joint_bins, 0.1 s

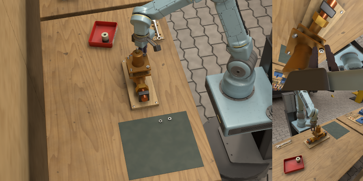R joints 35 16 27 105 -23 69 16, 495 -92 155, 5 6 -100, -68 -73 -7, 18. Torso joints 427. Base. Camera 693 1210 1480, -8 -64 -77, -98 18 -5

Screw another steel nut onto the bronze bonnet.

134 128 138 129 122 130 111 64 128 128 128 128
